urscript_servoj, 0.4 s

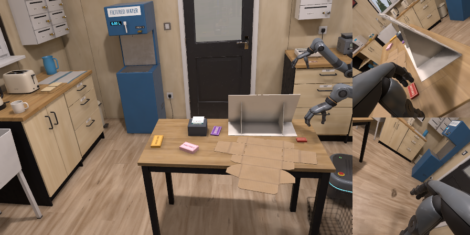R joints 16 18 -8 123 12 -99 20, 547 -230 994, 0 0 -100, 100 0 0, 96, tips 17 -13 122, 29 106 123, 6 107 125, -18 107 121. L joints -27 44 30 116 46 -67 12, 394 579 909, 0 -1 -100, -94 -33 0, 67, tips 17 -5 124, 27 -88 125, 6 -88 125, -16 -89 121. Torso joints 675. Base. Camera 431 2215 1725, 43 -79 -44, -89 -44 -8
servoj([0.2803, 0.3175, -0.1417, 2.1535, 0.2019, -1.7307, 0.3569]) # right
rq_move(0) # right
set_thumb([0.017, -0.013, 0.122]) # right
set_index([0.029, 0.106, 0.123]) # right
set_middle([0.006, 0.107, 0.125]) # right
set_ring([-0.018, 0.107, 0.121]) # right
servoj([-0.4625, 0.7700, 0.5155, 2.0161, 0.8070, -1.1668, 0.2061]) # left
rq_move(77) # left
set_thumb([0.017, -0.005, 0.124]) # left
set_index([0.027, -0.088, 0.125]) # left
set_middle([0.006, -0.088, 0.125]) # left
set_ring([-0.016, -0.089, 0.121]) # left
set_torso([0.675])
set_base([0.000, 0.000, 0.0000])

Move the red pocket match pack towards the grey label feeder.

servoj([0.2786, 0.3178, -0.1411, 2.1569, 0.2018, -1.7320, 0.3567]) # right
servoj([-0.2446, 0.8786, 0.4090, 1.7115, 0.8454, -1.1061, 0.1241]) # left
rq_move(78) # left
set_index([0.027, -0.089, 0.125]) # left
